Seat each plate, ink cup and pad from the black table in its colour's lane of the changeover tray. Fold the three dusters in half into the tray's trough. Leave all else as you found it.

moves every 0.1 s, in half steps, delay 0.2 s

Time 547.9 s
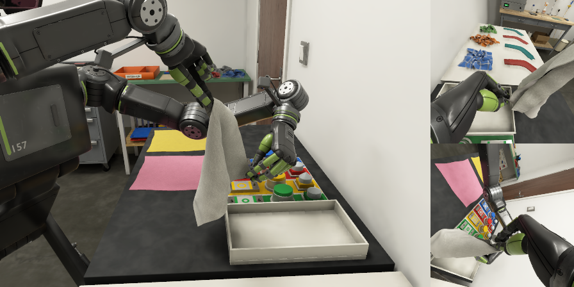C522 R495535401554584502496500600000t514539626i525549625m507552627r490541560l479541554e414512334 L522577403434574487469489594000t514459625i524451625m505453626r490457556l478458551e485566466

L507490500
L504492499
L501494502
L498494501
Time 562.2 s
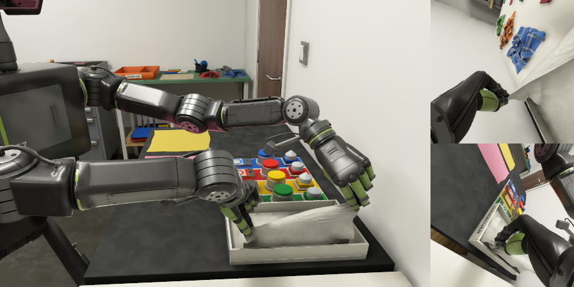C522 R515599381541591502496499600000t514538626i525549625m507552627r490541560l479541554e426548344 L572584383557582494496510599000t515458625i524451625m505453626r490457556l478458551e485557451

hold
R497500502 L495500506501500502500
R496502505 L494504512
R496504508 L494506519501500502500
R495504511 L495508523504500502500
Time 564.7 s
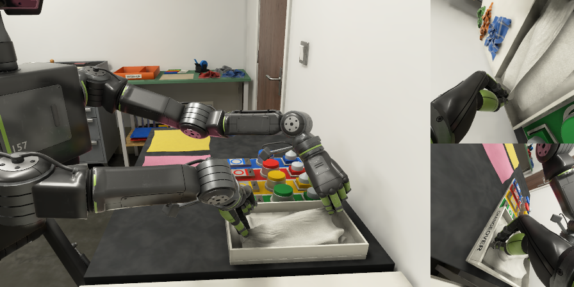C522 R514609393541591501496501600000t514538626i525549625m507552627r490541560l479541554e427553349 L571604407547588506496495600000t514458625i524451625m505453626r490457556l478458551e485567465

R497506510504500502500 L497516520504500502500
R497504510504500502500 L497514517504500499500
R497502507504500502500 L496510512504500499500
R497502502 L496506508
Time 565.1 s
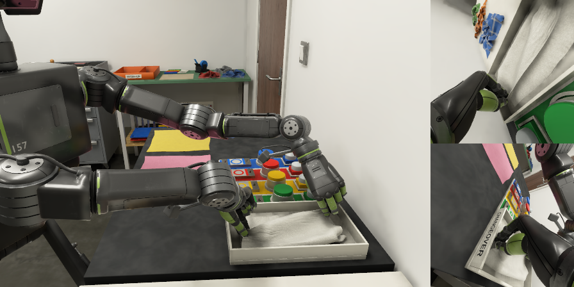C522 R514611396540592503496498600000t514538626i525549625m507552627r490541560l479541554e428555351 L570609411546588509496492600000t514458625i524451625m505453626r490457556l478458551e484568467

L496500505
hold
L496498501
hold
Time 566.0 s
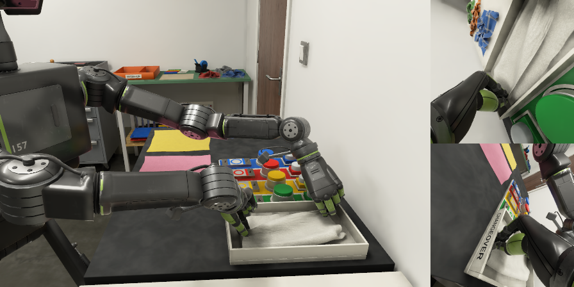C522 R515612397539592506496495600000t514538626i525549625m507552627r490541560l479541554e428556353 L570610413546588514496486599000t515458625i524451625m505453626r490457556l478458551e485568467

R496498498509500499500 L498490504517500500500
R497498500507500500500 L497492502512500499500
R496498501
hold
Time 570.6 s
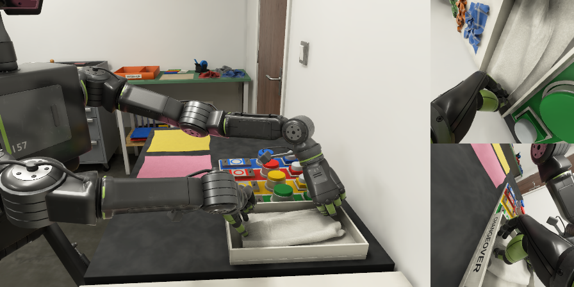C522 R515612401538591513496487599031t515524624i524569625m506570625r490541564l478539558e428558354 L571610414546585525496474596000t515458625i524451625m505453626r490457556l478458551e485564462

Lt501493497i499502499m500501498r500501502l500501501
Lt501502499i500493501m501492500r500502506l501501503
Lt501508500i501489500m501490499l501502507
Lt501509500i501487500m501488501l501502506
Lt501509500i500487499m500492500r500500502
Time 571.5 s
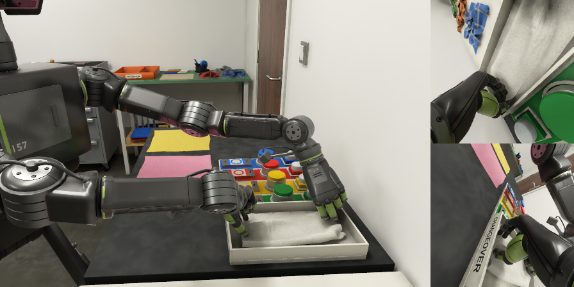C522 R515612401538591513496487599032t515523624i524570625m506570625r490541566l478539560e428558354 L571610414546585525496474596015t515468624i523438624m506439625r490460563l478461559e485564462

Lt501492498i500501501m500503499r499500500l501500498
Lt500500501i501499502m499500500r500500502l501500500
Lt500502501i501500502m500499500
Li501501501l500500501
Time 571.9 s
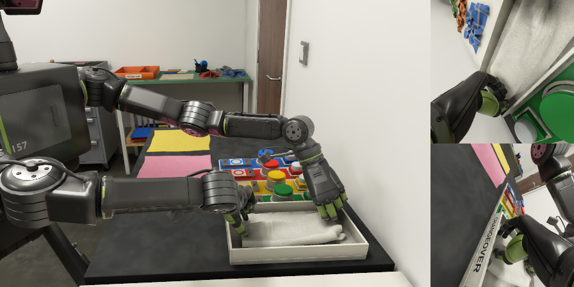C522 R515612401538591513496487599032t515523624i524570625m506570625r490541566l478539560e428558354 L571610414546585525496474597010t516463623i523437624m506441625r490460565l479461559e485564462

Lt500497499i500499500m500502499
Lt500493498i500500499m500504499r500500497l500500498
L492490499t500495499i500499500
L488476496m500501500l500500497
L484464494t500501500i500498500r500500497
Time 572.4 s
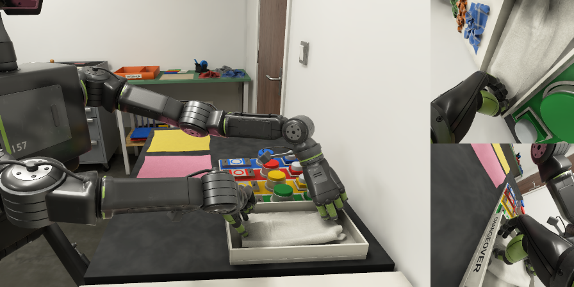C522 R515612401538591513496487599032t515523624i524570625m506570625r490541566l478539560e428558355 L571610413546585525496474597009t515464624i523439624m506441624r490460566l479461559e485564462

L479458491498498501500t500506501i500501501m500496501r500500502l500500502
L475458489496498505500r500500502l500500502
L481472491496500505500
Lr500500502l500500501
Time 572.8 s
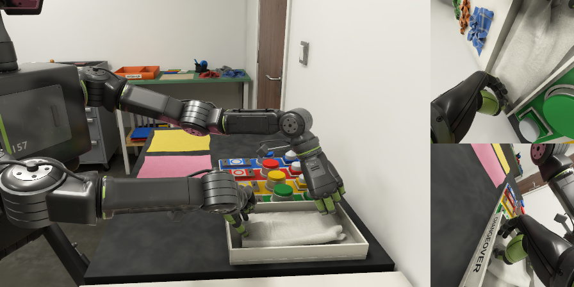C522 R515612401538591513496487599032t515523624i524570625m506570625r490541566l478539560e428558354 L568604412546585525496474597008t515462623i523437625m506442624r490460563l479461557e486564464

hold
Lt500503500i500498499m500498500
R494486499 L488492496497500502500t500509500i500492499m500492500
R490472500 L476486490492498506500i500492500
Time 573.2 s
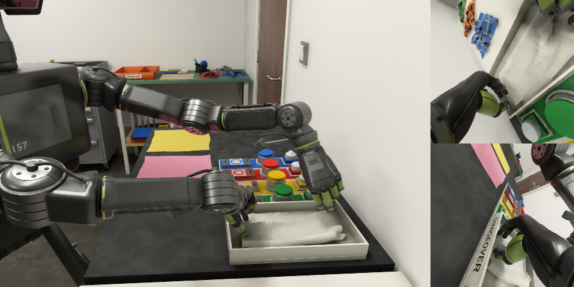C522 R515612401538591513496487599032t515523624i524570625m506570625r490541566l478539560e428558354 L566601411544587523496476597013t515467624i523439626m506439625r490460566l478461559e486564465

R489456498 L466480487489498508500
R486446498 L458476483485498510500
R480444500498500501500 L453478482482498513500
R471450501498500504500 L447482484483498514500
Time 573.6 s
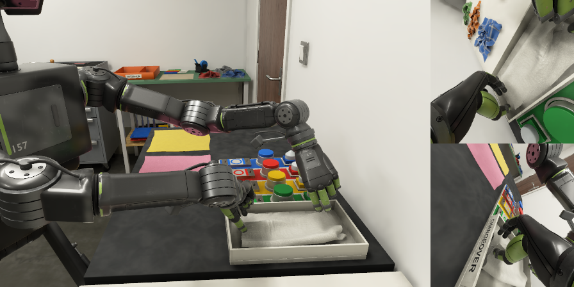C522 R514607401538591513496487599032t515523624i524570625m506570625r490541566l478539560e428556351 L562599409540590519497481598029t515475624i523431625m506431625r490460566l478461559e486565467

R458462503494502509500 L444486491487498516500
R447476505489502515500 L442490495491498519500
R440482506487502519500 L440496499491498519500
R437486508488504521500 L441496500491498519500
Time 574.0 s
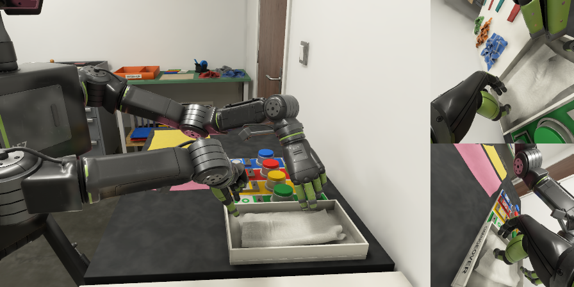C522 R507596401534593509498491600032t515523624i524570625m506570625r490541566l478539560e425546342 L549596405529595507496493600030t515476624i523431625m506431625r490460566l478461559e484571473

R437488508488504521500 L441500500493500517500
R436488506487502519500 L441502500494500516500
R436488506487502519500 L440508499496500515500
R436490506488502521500 L440512499498500514500
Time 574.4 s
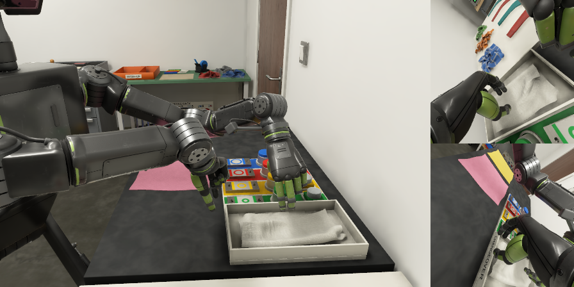C522 R493594402520598498501501600032t515523624i524570625m506570625r490541566l478539560e423538338 L536596404517599501496499600030t515476624i523431625m506431625r490460566l478461559e481576478

R440490508490502520500 L446512499498500511500
R446490507490502517500 L450512499499500508500
R456490504492502513500 L460510499499500508500
R467494502493502510500 L468508500
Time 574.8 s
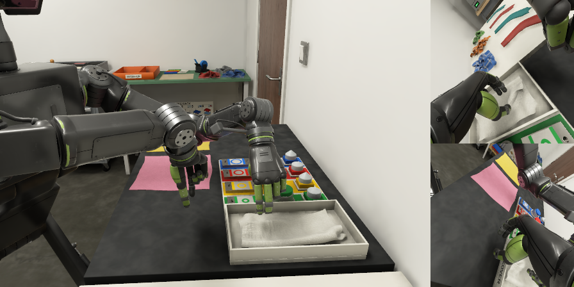C522 R480592403506599489501511599032t515523624i524570625m506570625r490541566l478539560e422532337 L524599404508600499496501600030t515476624i523431625m506431625r490460566l478461559e478581482

R480496500 L482502498500500503500
hold
L496498498
R497498500
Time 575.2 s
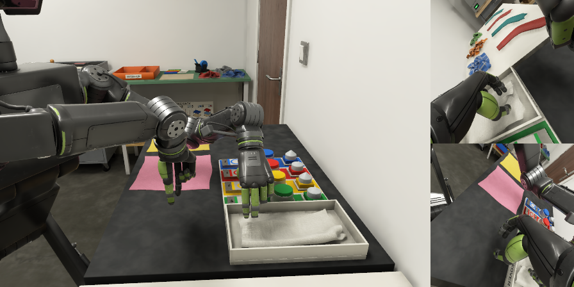C522 R474591403500599484502516599032t515523624i524570625m506570625r490541566l478539560e421529337 L519600404504600498496502600030t515476624i523431625m506431625r490460566l478461559e477583483

hold
hold
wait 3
R498498501 L500496500
hold
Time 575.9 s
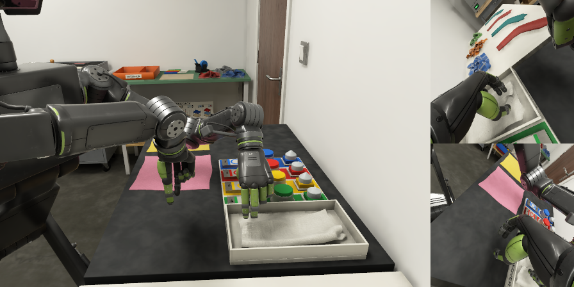C522 R474591403500599485502515599032t515523624i524570625m506570625r490541566l478539560e421529337 L519601404504600498496502600030t515476624i523431625m506431625r490460566l478461559e477583483

R498498501
hold
hold
L499502496
L501506492
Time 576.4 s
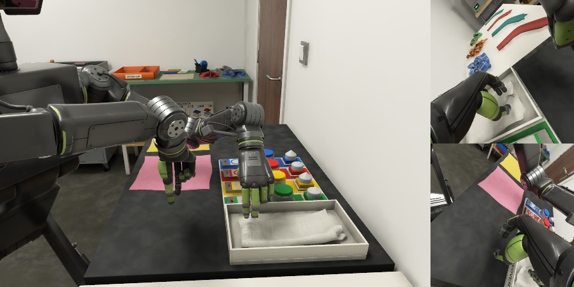C522 R474591403500599485502515599032t515523624i524570625m506570625r490541566l478539560e421529337 L519600404504600498496502600030t515476624i523431625m506431625r490460566l478461559e477583483

L504510488
L505512487501500502500
L507514485
L506514484
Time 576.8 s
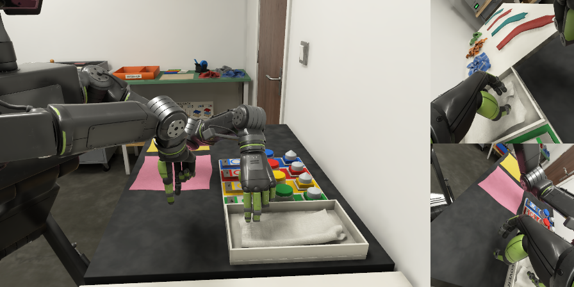C522 R474591403500599485502515599032t515523624i524570625m506570625r490541566l478539560e421530337 L520603402504600498496502600030t515476624i523431625m506431625r490460566l478461559e477583481

L504514485
L504512488
L503508490
L501504492
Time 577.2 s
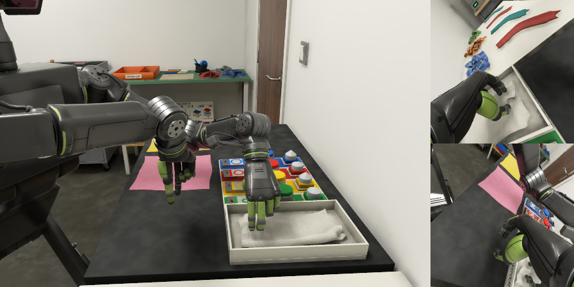C522 R474591403500599485502515599032t515523624i524570625m506570625r490541566l478539560e421529337 L522606398503600499496501600030t515476624i523431625m506431625r490460566l478461559e477583477

L499500496
hold
L498498501
hold
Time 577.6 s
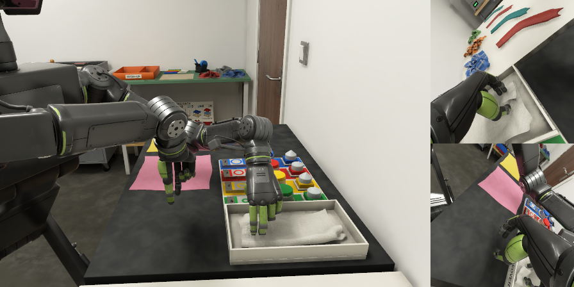C522 R474591403500599485502515599032t515523624i524570625m506570625r490541566l478539560e421529337 L523607397503600499496501600030t515476624i523431625m506431625r490460566l478461559e477583476

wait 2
L497500500
L497504500502500499500
L497506500
L497506500
L497508500
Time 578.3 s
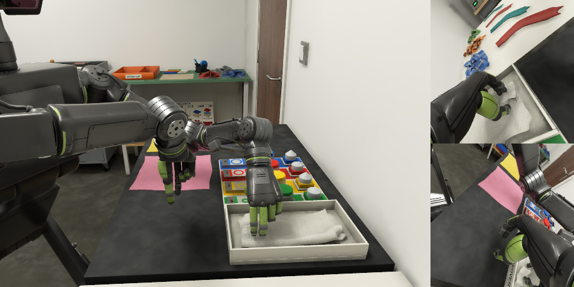C522 R474591403500599485502515599032t515523624i524570625m506570625r490541566l478539560e421529337 L523609398503600499496501600030t515476624i523431625m506431625r490460566l478461559e477584476

L497508500
L496506501
L496506501
L497506500
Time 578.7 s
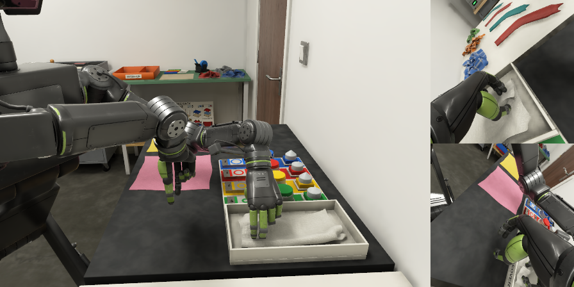C522 R474591403500599485502515599032t515523624i524570625m506570625r490541566l478539560e421529337 L523611398503600499496501600030t515476624i523431625m506431625r490460566l478461559e477585476

L497508500
L497506500
L497498500
hold
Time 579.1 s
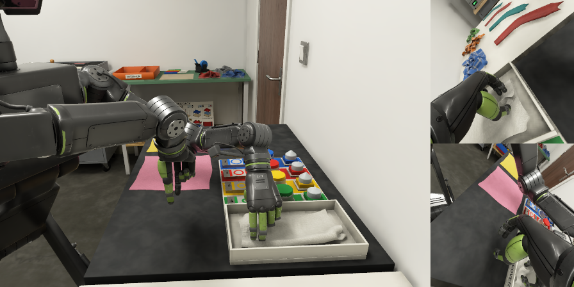C522 R474591403500599485502515599032t515523624i524570625m506570625r490541566l478539560e421529337 L523612398504600499496501600030t515476624i523432625m506431625r490460566l478461559e476585476

Li501499500
L497498500
Li501498500
hold
hold
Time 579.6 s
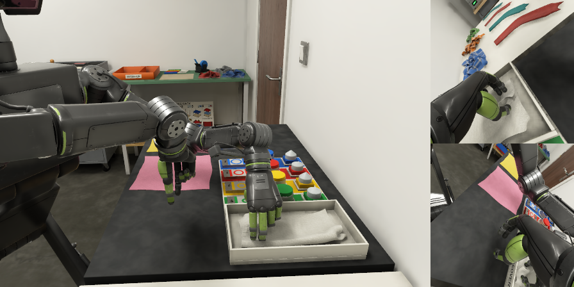C522 R474591403500599485502515599032t515523624i524570625m506570625r490541566l478539560e421530337 L523612398503600499496501600030t515476625i524431625m506431625r490460566l478461559e476585476

hold
L497500500
Lt500500501i499499501
hold
hold
Li500498500
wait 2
L497502500t500500499
L497502500503500500500
L497502500506500498500
L499502498506500498500
hold
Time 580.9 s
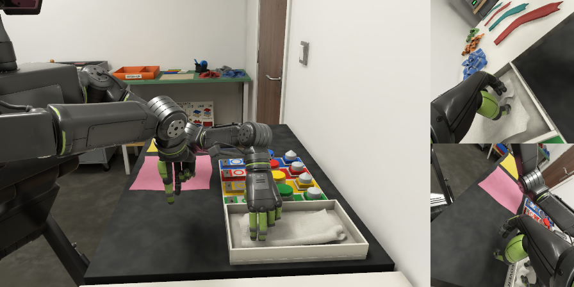C522 R474591403500599485502515599032t515523624i524570625m506570625r490541566l478539560e421530337 L523612398503600500496500600030t515475624i523430625m506431625r490460566l478461559e477584476

hold
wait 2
L497502502t500508500i501491500m500492500
L496502505t500516500i501480500m500484500
L495502511i501478499m500485500
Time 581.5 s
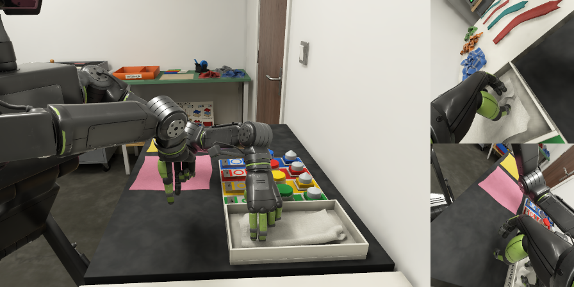C522 R474591403500599485502515599032t515523624i524570625m506570625r490541566l478539560e421530337 L523611398504600502496498600032t515477624i524430625m506430625r490460566l478461559e477584476

L495502513i500480499
L495502513t500504500i500488499
L494502512
L494502512i500498500
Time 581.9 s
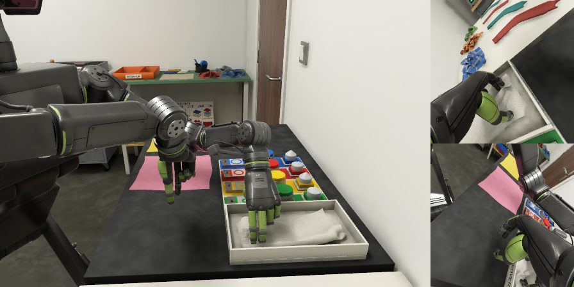C522 R474591403500599485502515599032t515523624i524570625m506570625r490541566l478539560e421530337 L523612400504600502496498600066t515491624i524407624m506414625r490460566l478461559e476585478

Li500502500
Li500504501
Lt500495500i500504501m500502500r500500499
Lt500490500i500506501m500504500r500500497l501500498
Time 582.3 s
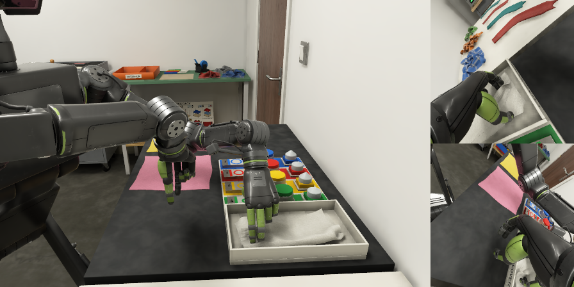C522 R474591403500599485502515599032t515523624i524570625m506570625r490541566l478539560e421530337 L522612401504600502496498600067t515492624i524407624m506413625r490460566l478461559e476585479

Lt501488500i500508501m500505500
Lm500505500r500500497l501499497
Lt500508500i500506500m500498500r500500502l500500502
Li500505500l500500502
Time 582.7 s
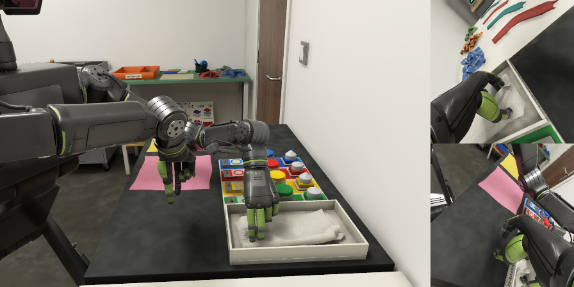C522 R474591403500599485502515599032t515523624i524570625m506570625r490541566l478539560e421530337 L522611401504600502496499600051t516481624i524411626m506418625r490460563l479461557e476585479

Li500505500r500500502
Lr500500501l500500501
L497496500500500500500
L498490501
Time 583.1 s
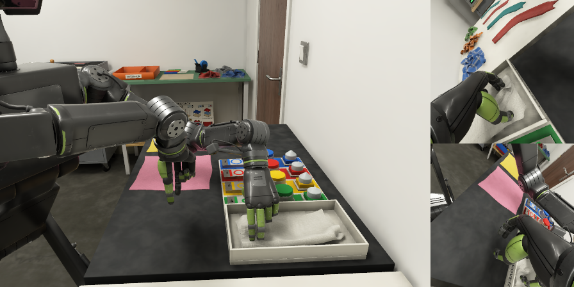C522 R474591403500599485502515599032t515523624i524570625m506570625r490541566l478539560e421530337 L522611401504600502496499600062t515491624i524415625m506415625r490460566l479461559e476585479

L498482501503500500500
L498474501i500499500
L497472500i500498500
L497480500
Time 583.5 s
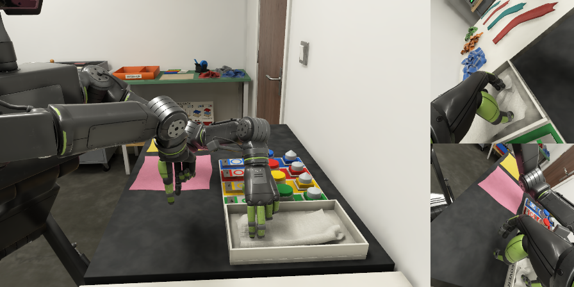C522 R474591403500599485502515599032t515523624i524570625m506570625r490541566l478539560e421530337 L522609402503600502496498600061t515492624i524417626m506415625r490460566l479461560e477584479

hold
Li500499500
hold
Lt500495500i500504500m500505500
L498498497500496500500t500487500i500512500m500512500
L497498492500492500500m500512500
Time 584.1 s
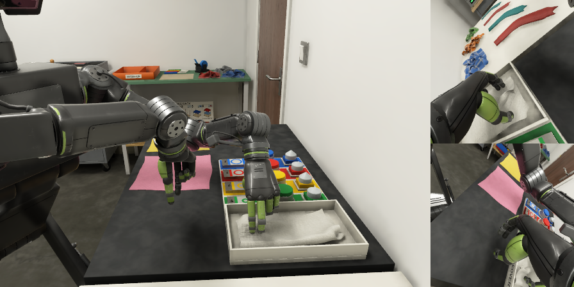C522 R474591403500599485502515599032t515523624i524570625m506570625r490541566l478539560e421529337 L522606402503600503496498600062t515492624i524415626m506415625r490460566l479461560e477583479

L495498489499490498500t500489500i500512500m500512500
L494498487497488500500t500491500i500506500m500505500
L496498488497486500500t500498500i500506500m500505500
L495496486497486500500t500497500i500504500m500504500
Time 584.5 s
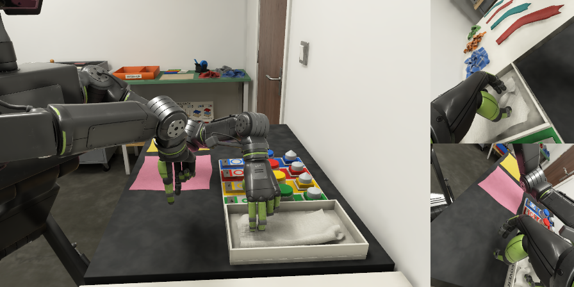C522 R474591403500599485502515599032t515523624i524570625m506570625r490541566l478539560e421529337 L522606400504600502491498600037t515479624i524427626m506427625r490460566l479461560e477583478

L495498486499486498500t500500499i500502500m500501500
L496498488499488498500t500494499i500503499m500502499r500500499l500500499
L496498491497490500500t500499500i500502500m500501500r499500500l501500500
L495498493500492500500t500496499i500503499m500503499r500500499l500500499
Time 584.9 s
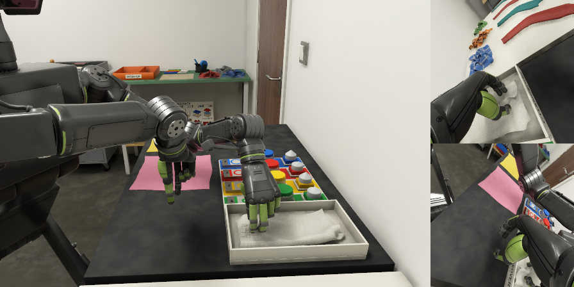C522 R474591403500599485502515599032t515523624i524570625m506570625r490541566l478539560e421529337 L522607398504600501481500598027t515475624i524433626m506433625r490460566l479461560e476585478

L498498497500496500500t501493498i499504499m500504499r500500497l500500497
Lt500499500i500499500m500499500r500500501l500500501
L497498500t500498500i500501500m500501500r500499500l501500500
Lt500496500i500503500m500502500r500499498l500499498
